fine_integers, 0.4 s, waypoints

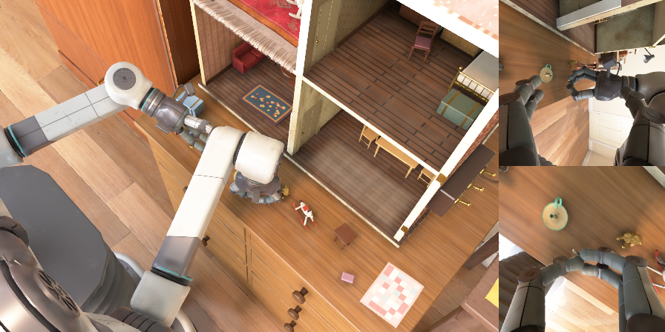R 505 -131 21, 8 14 -99, 64 -77 -6, 0, tips 0 -6 129, 12 6 130, -12 5 130. L 502 -20 122, 31 -85 -42, -6 -46 89, 118, tips 0 68 145, 12 -67 147, -12 -67 147. Camera 176 -462 948, 35 37 -86, 71 -70 -1
50523,-13146,2120,-28497,-10210,-1883,0,0,-584,12856,1151,592,12988,-1152,492,12972,50172,-1973,12207,20175,1349,3600,11807,0,6810,14537,1151,-6707,14658,-1151,-6706,14658

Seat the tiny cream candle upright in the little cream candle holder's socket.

50549,-12974,3048,-23327,-17981,-5284,0,0,-384,12742,1151,334,12954,-1152,484,12953,50735,-2863,11635,20184,1350,3600,11794,0,6787,14509,1152,-6745,14647,-1151,-6745,14647
